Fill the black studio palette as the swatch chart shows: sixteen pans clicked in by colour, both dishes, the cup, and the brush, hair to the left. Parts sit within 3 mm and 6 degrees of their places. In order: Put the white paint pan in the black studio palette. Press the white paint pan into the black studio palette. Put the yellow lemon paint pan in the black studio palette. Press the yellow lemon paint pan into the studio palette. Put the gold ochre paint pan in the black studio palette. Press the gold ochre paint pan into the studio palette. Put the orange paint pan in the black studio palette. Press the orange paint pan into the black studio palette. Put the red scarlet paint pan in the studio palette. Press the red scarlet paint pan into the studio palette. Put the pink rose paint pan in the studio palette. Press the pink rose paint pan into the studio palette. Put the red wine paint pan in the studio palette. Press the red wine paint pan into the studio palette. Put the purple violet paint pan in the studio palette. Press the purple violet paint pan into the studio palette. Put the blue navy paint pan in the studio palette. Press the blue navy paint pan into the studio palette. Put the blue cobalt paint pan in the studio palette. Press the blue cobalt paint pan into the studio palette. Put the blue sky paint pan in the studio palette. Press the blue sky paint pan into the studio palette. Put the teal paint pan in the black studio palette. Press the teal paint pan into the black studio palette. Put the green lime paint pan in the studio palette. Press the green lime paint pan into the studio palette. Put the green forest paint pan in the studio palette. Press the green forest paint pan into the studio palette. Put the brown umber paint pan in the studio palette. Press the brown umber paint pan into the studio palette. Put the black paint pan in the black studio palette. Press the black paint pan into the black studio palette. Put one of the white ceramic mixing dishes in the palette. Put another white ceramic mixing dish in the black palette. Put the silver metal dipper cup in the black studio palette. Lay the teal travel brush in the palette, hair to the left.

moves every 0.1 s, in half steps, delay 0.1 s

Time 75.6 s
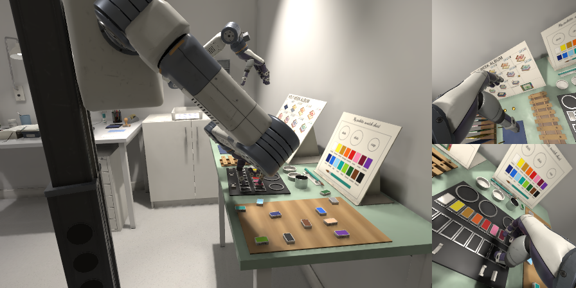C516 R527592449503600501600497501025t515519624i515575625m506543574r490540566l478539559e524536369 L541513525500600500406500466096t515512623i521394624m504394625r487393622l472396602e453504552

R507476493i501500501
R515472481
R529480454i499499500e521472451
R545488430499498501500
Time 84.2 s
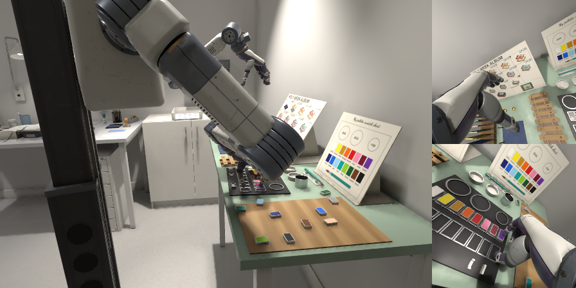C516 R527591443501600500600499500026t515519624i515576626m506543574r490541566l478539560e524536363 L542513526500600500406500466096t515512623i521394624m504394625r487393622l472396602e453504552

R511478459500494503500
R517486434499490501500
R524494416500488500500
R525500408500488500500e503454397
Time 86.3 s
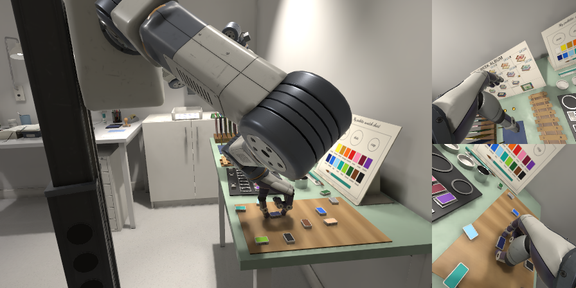C516 R538595404500600500598500520018t515524624i516570625m506543573r490540565l479539559e521516321 L541513526500600500406500466096t515512623i521394624m504394625r487393622l472396602e453503552

Rt500507499i500494499m500500497r500500497l501501497
R500498500500500500500i501493499m500500497
R500486500t501508499m500500497r500500497l500500498
R500472508i501492499m500500497r500501497l500500498
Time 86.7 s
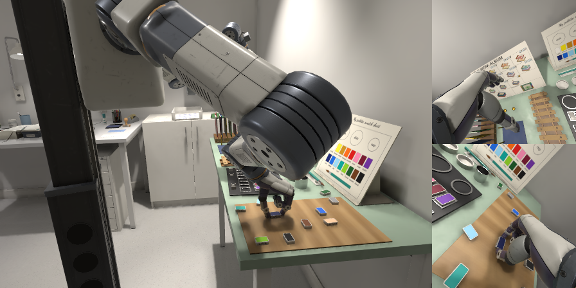C516 R537595404500600500598500519014t515526624i515567625m506543569r490540561l479540555e521516321 L541513526500600500406500466096t515512623i521394624m504394625r487393622l472396602e453503552

R494464536500504500500t501508498m500500497l500500498
R487466567500506500500m500500497r500501497l500501498e528526558
R484480591500506500500e532540587
R483492601500506500500m500501498r500501498l500501498e525548602
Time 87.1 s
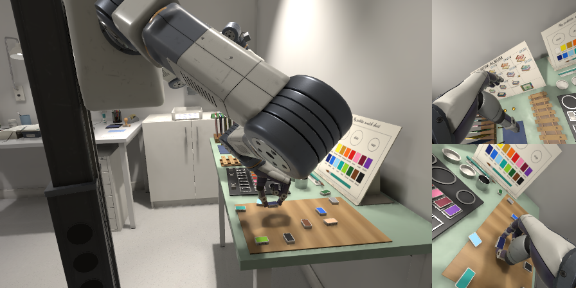C516 R536589411500600500599500517014t515527624i515567626m506543565r490541558l479540553e524518327 L541513526500600500406500466096t515512623i521394624m504394625r487393622l472396602e453503552

R481498605500506500500e517550608
R480500604500506500500e508546611
R480500604500506500500m500501499r499502499l500501499e503538612
R480500604500506500500e497532612
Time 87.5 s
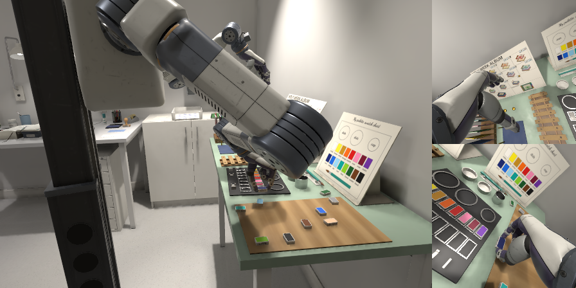C516 R532588432500600500599500513014t515527624i515567626m506544563r490542556l478541551e528528348 L542513526500600500406500466096t515512623i521394624m504394625r487393622l472396602e453503552

R480498604500506500500e492526612
R480498604500506500500e484522611
R480498604500506500500e479516608
R479500606500506500500e473510609
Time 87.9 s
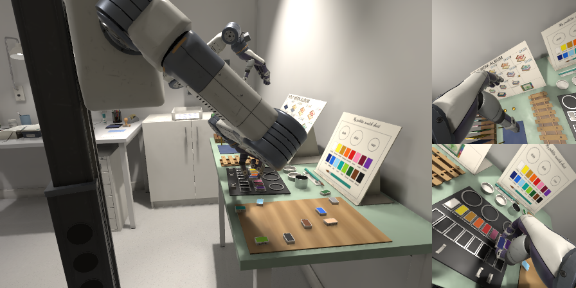C516 R528588454499600500600501508015t515527624i515567626m506545562r490543555l478542550e527534372 L541513526500600500406500466096t515512623i521394624m504394625r487393622l472396602e453503552

R478500603500506500500e470504606
R480500601501506499500e466498602
R482502598501506499500e463494596
R485506587501506499500e461492586
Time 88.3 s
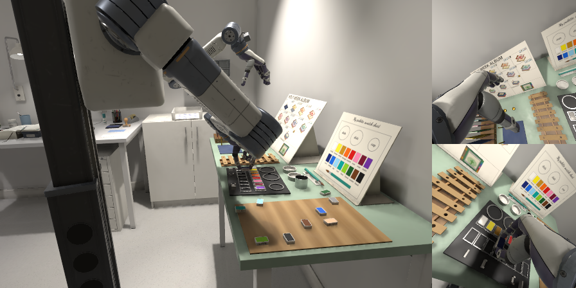C516 R524588476499600500600501504015t515527624i515567626m506545562r490543555l478542550e520535395 L541513526500600500406500466096t515512623i521394624m504394625r487393622l472396602e453503552

R488516560e468494558
R493520531
R498516511
hold
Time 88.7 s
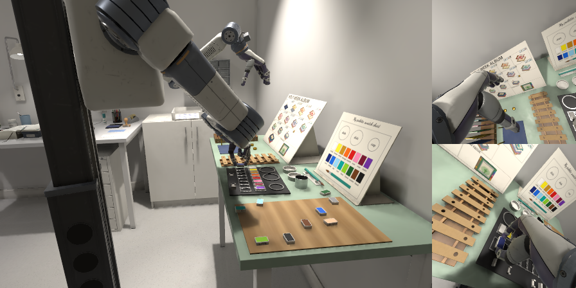C516 R521591490500600500600500501015t515527624i515567626m506545562r490543555l478542550e513534408 L541513526500600500406500466096t515512623i521394624m504394625r487393622l472396602e453503552

hold
hold
R500502500500502500500
R499506499500504500500
R499512499
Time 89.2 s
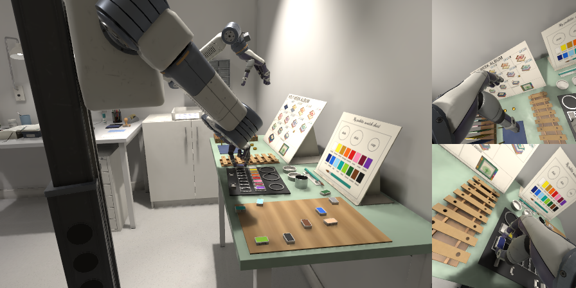C516 R521592490500600500600500500015t515527624i515567626m506545562r490543555l478542550e513534408 L541513526500600500406500466096t515512623i521394624m504394625r487393622l472396602e453503552

R500514500
hold
hold
hold
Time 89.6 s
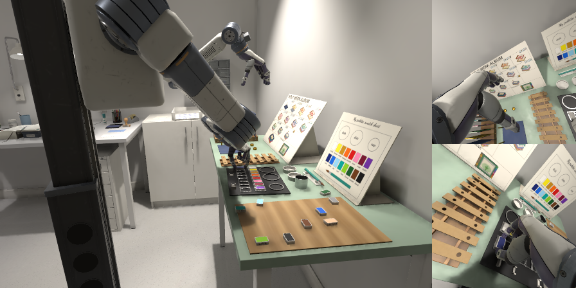C516 R521594490500600500600500499015t515527624i515567626m506545562r490543555l478542550e512534409 L541513526500600500406500466096t515512623i521394624m504394625r487393622l472396602e453503552

Rt500504499i501495499
Rt500499500i500499500
R500498500t500498500i500502500
R500494500t500496500i500505500
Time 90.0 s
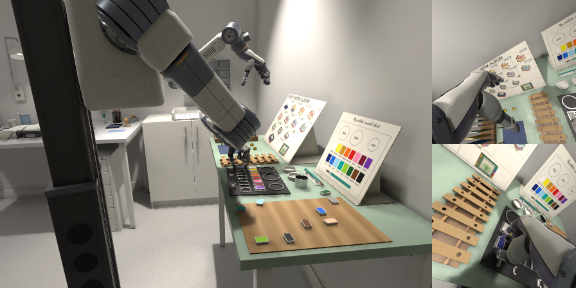C516 R521594490500600500600500499015t515526624i515567626m506545562r490543555l478542550e512534409 L541513526500600500406500466096t515512623i521394624m504394625r487393622l472396602e453503552

R500488500t500493500i500508500m500499503r500499502l500499501
R496482499t500495500i500506500m500499506r501496504l501498505
R484484499r500499505l500499504
R472490501m500500506r500497505l501499506
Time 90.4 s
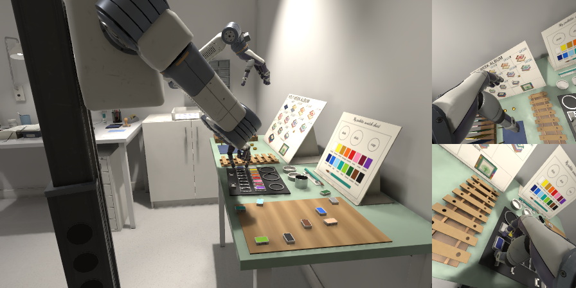C516 R521591490500600500600500499024t515520624i515575626m506544565r490542557l478541552e512534409 L541513526500600500406500466096t515512623i521394624m504394625r487393622l472396602e453503552

R469500501m500500506r500500506
R473506500i500499500l501499504
R484514499m500500503r500501503
R494518500m500500502r500500502
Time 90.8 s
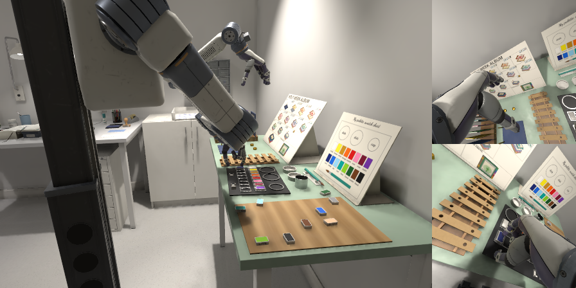C516 R515591490500600500600500499025t515519624i515575626m506544572r490540564l479540558e510535409 L541513526500600500406500466096t515512623i521394624m504394625r487393622l472396602e453503552

R500520500l500500501
R499524499
R499524499
hold
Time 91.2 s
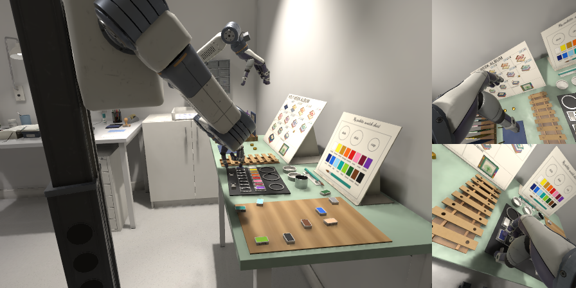C516 R515592490502600501600498499025t515519624i515575625m506544574r490540566l479539560e509536410 L541512525500600500406500466096t515512623i521394624m504394625r487393622l472396602e453503552

hold
R500504497e510496498
R501486496
R508476491499492504500
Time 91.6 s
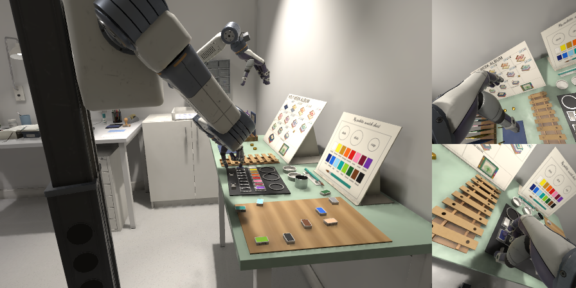C516 R514592490502600501600498499026t515519624i515576625m506544574r490540566l478539560e509536410 L541513525500600500406500466096t515512623i521394624m504394625r487393622l472396602e453503552

R515472481500484503500
R527480459500474503500
R539488441499466501500
R547496432500464500500e564482404
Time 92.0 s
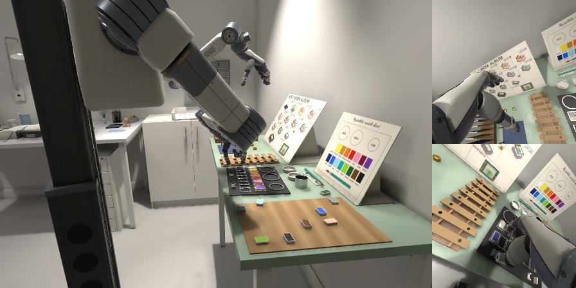C516 R517587486500600500600500510025t515519624i515575626m506544574r490540566l479539560e516534403 L541513526500600500406500466096t515512623i521394624m504394625r487393622l472396602e453503552

R548500430500462500500
R547500432500462500500
R544500429499462501500
R545498430499462501500e541460399
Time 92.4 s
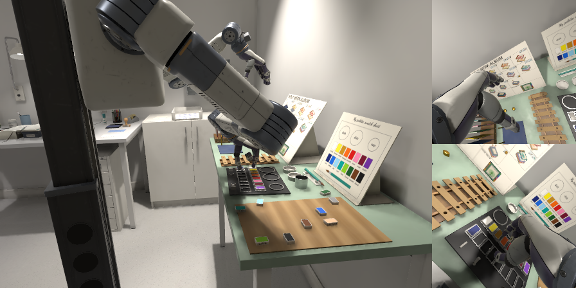C516 R527587471500600500593500537025t515519624i515575626m506544574r490540566l479539560e528530382 L542513526500600500406500466096t515512623i521394624m504394625r487393622l472396602e453503552

R547500432500462500500e536454400
R547500432501462501500e527452403
R545500430501462501500e520450404
R547500429500462500500e515446410
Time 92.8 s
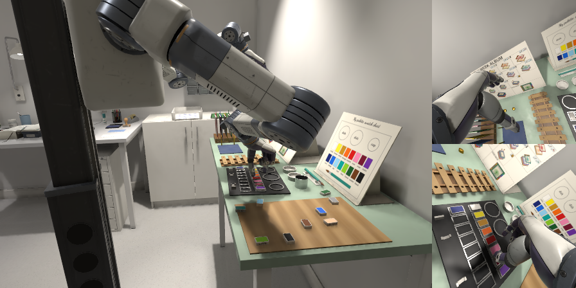C516 R537587457500600500579500561025t515519624i515575626m506544574r490540566l479539560e536521362 L542513526500600500406500466096t515512623i521394624m504394625r487393622l472396602e453503552

R545500430500462500500e510444419
R547500432500460500500e509440426
R547502432501460501500
R547502432500462503500
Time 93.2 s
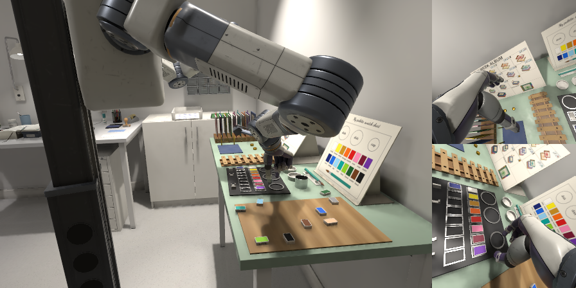C516 R546586442500600500559500581025t515519624i515575626m506544574r490540566l479539560e538509344 L541513526500600500406500466096t515512623i521394624m504394625r487393622l472396602e453503552

R547500432499462501500
R544500435500462500500e518416484
R540500436501464501500
R531500452501472501500
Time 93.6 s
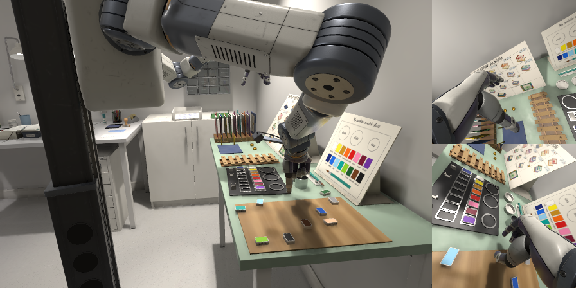C516 R556587428500600500534500594025t515519624i515575626m506544574r490540566l479539560e540495336 L541513526500600500406500466096t515512623i521394624m504394625r487393622l472396602e453503552

R527498468500482500500e523430535
R523500475499488499500e506472508
R517500475499490499500e489514476
R510502477499488501500
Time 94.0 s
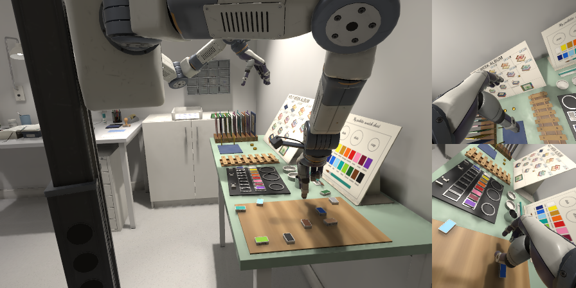C516 R562587419500600500519500598025t515519624i515575626m506544574r490540566l479539560e544480339 L541513526500600500406500466096t515512623i521394624m504394625r487393622l472396602e453503552

R515500475499484501500
R525506461500476500500
R536512446500468500500
R529522454501470501500
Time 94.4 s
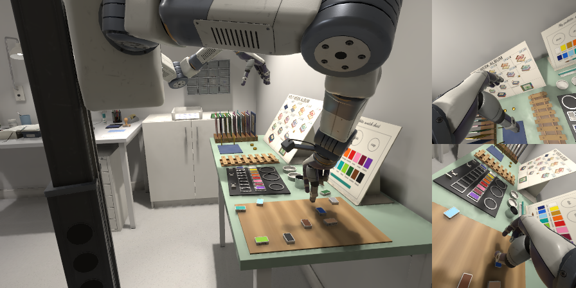C516 R566587413500600499507501600025t515519624i515575626m506544574r490540566l479539560e539490331 L541513526500600500406500466096t515512623i521394624m504394625r487393622l472396602e453503552

R517528472503476500500
R507522490501486499500
hold
hold
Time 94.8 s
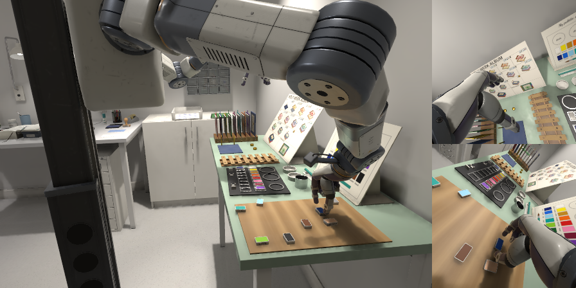C516 R570592406499600501490499600025t515519624i515575626m506544574r490540566l479539560e536498329 L542513526500600500406500466096t515512623i521394624m504394625r487393622l472396602e453503552

hold
R503514500497500500500t500503501i500497500
R503526500t500504500i500495499m500500499r500500499l500500499
R501522501t500502500i500498500m500499500r499500500l501500500
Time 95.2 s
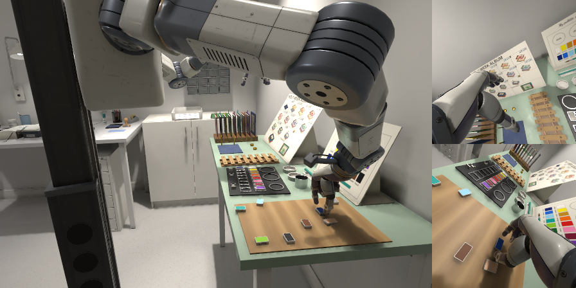C516 R570593406500600500490500599024t515520624i515574626m506544574r490540566l479539560e536499329 L541513526500600500406500466096t515512623i521394624m504394625r487393622l472396602e453503552

Rr499500500
Rm500500501r500500501
hold
Rt500505500i499496500
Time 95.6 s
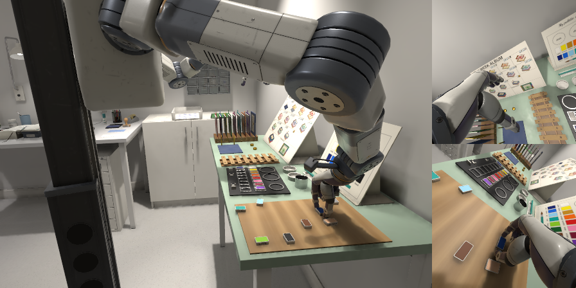C516 R571595407500600499490501599020t515522624i516571625m506543574r490540566l479539560e536500330 L541513526500600500406500466096t515512623i521394624m504394625r487393622l472396602e453503552

Rt500510500
Ri500495500
Rt500501500i500497500
Rt500501499i501494499m500500499r500500499l500500499
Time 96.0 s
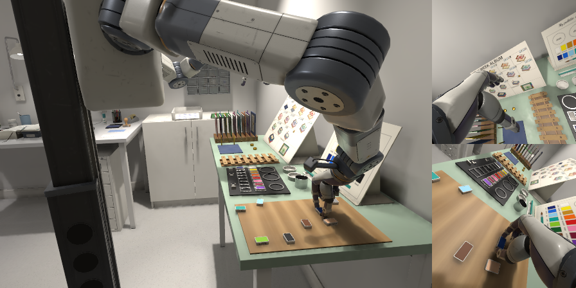C516 R571595407500600499490501599014t515528625i515569626m506543575r490540567l479539560e536500330 L541513526500600500406500466096t515512623i521394624m504394625r487393622l472396602e453503552

R501502499t500506498i501490497m500500497r500500497l500500497
R501500499t501508498
R499484501500504500500t501509498i501491498m500500497r500500497
R495468509500512500500m500500497r500500497l501501497
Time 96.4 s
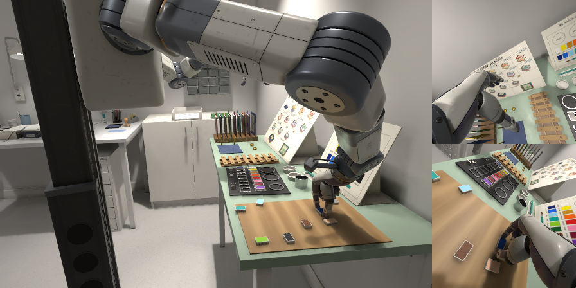C516 R571595407500600499490501600014t515526624i515567625m506544572r490540564l479539557e536500330 L542513526500600500406500466096t515512623i521394624m504394625r487393622l472396602e453503552

R484466526499524499500m500500497
R472472545499532499500m500500497r500500497e520446511
R471482546500528500500m500500497r500500497l500500498e527450527
R479492538500520500500e524458530
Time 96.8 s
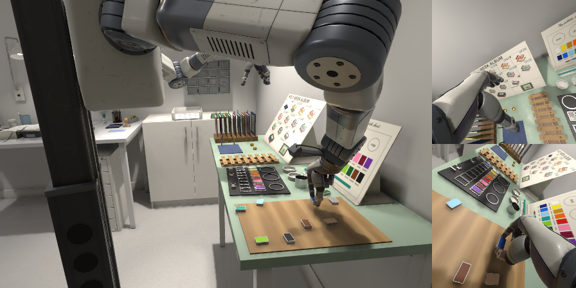C516 R567588413500600499508501600014t515527624i515567625m507544568r490540561l479540555e538493330 L541513526500600500406500466096t515512623i521394624m504394625r487393622l472396602e453503552

R483498528500516500500m500500497r500501497l500500498e524458536
R483498525501516501500e520466532
R480498528501516501500m500500497l500501498e506498514
R473500535500520500500e491540495
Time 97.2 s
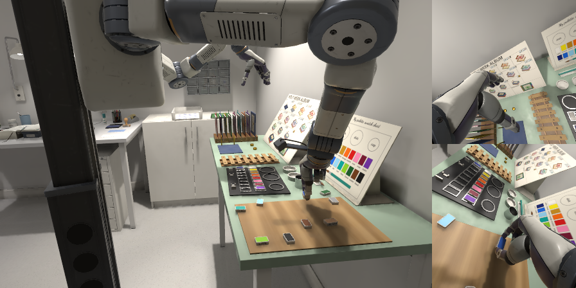C516 R563588419500600499520501598014t515527624i515567625m507544565r490541557l479540552e543484337 L542513526500600500406500466096t515512623i521394624m504394625r487393622l472396602e453503552

R473500541500524500500m500501498r500501499e478568480
R473500546500530500500e477576487
R468500552500534500500
R463500561500538497500r499501499l500501500
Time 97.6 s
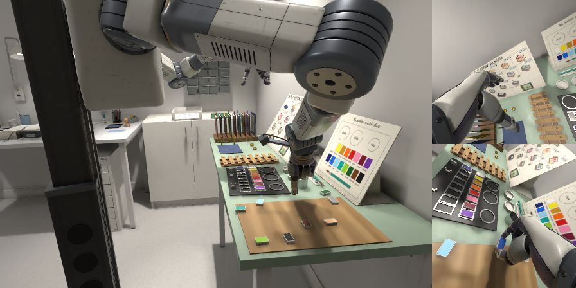C516 R557588428499600499537501593014t515527624i515567625m507545563r490542557l478541551e540496335 L541513526500600500406500466096t515512623i521394624m504394625r487393622l472396602e453503552

R461500565500540497500
R460500567501540499500
R459500565501538499500e494558560
R457500564500538500500
